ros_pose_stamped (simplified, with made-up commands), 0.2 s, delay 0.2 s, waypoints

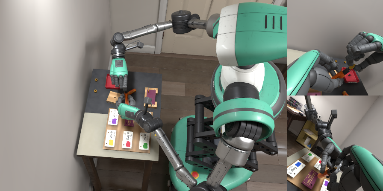R 504 -24 852, -15 47 -87, -14 86 50, 11, tips 18 29 107, 18 66 108, 6 43 74, -9 40 66, -21 39 59. L 497 0 821, 15 -87 -46, -98 -17 0, 10, tips 16 -31 126, 24 -57 126, 5 -56 126, -10 -43 57, -21 -39 54. Base. Camera 381 687 1988, 3 -52 -85, -99 -11 4
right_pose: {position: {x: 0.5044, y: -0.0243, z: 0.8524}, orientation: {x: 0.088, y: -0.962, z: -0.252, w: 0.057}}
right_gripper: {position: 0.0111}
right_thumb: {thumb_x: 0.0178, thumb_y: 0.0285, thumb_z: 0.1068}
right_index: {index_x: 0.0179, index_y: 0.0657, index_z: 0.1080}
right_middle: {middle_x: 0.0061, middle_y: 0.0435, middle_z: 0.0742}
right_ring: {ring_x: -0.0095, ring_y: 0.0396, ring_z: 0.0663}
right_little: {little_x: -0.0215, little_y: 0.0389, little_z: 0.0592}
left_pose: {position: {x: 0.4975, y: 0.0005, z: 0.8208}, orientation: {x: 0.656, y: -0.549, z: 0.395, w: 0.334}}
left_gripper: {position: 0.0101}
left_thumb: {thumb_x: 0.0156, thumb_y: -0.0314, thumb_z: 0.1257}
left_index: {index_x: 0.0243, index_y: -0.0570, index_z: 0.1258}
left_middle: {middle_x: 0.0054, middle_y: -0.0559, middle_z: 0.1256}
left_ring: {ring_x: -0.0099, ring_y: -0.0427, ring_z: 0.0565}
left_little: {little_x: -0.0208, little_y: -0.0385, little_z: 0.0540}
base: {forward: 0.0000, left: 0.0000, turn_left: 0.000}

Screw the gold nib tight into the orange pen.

right_pose: {position: {x: 0.5045, y: -0.0245, z: 0.8522}, orientation: {x: 0.134, y: -0.958, z: -0.251, w: 0.035}}
right_gripper: {position: 0.0021}
right_thumb: {thumb_x: 0.0178, thumb_y: 0.0335, thumb_z: 0.1068}
right_index: {index_x: 0.0190, index_y: 0.0569, index_z: 0.1081}
right_middle: {middle_x: 0.0061, middle_y: 0.0435, middle_z: 0.0744}
right_ring: {ring_x: -0.0095, ring_y: 0.0397, ring_z: 0.0665}
right_little: {little_x: -0.0214, little_y: 0.0389, little_z: 0.0593}
left_pose: {position: {x: 0.4971, y: 0.0009, z: 0.8204}, orientation: {x: 0.656, y: -0.549, z: 0.395, w: 0.334}}
left_gripper: {position: 0.0000}
left_thumb: {thumb_x: 0.0171, thumb_y: -0.0557, thumb_z: 0.1174}
left_index: {index_x: 0.0213, index_y: -0.0467, index_z: 0.1220}
left_middle: {middle_x: 0.0050, middle_y: -0.0443, middle_z: 0.1190}
left_ring: {ring_x: -0.0101, ring_y: -0.0421, ring_z: 0.0565}
left_little: {little_x: -0.0205, little_y: -0.0392, little_z: 0.0541}
base: {forward: 0.0003, left: -0.0002, turn_left: 0.000}
